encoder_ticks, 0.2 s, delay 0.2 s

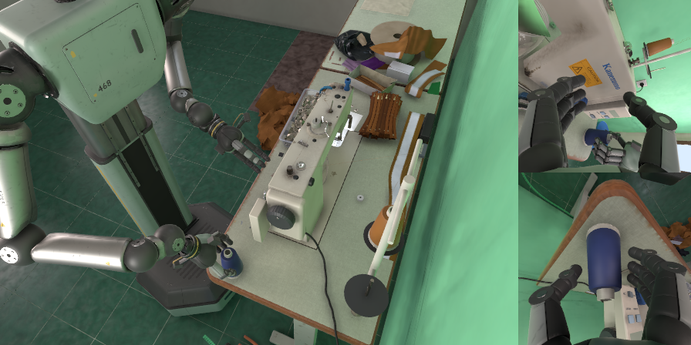R joints 9 33 -35 104 -55 -40 -49, 443 -85 76, 25 42 -87, -86 51 0, 69, tips 0 -44 145, 23 43 147, 0 43 147, -23 43 147. L joints -45 18 -31 129 35 -4 148, 372 164 217, 96 -1 -28, 25 -47 85, 57, tips 0 38 145, 23 -36 146, 0 -37 147, -23 -36 147. Torso joints 870. Camera 868 -327 1084, -43 42 -80, 77 63 -8
2151,2422,1651,3229,1420,1589,1485,69,0,-44,145,23,43,147,0,43,147,-23,43,147,1535,2256,1697,3516,2448,2001,3736,57,0,38,145,23,-36,146,0,-37,147,-23,-36,147,870

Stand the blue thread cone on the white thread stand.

2149,2418,1645,3216,1440,1591,1467,63,0,-40,145,23,38,147,0,38,147,-23,38,147,1535,2256,1697,3516,2448,2001,3736,57,0,38,145,23,-36,146,0,-37,147,-23,-36,146,870
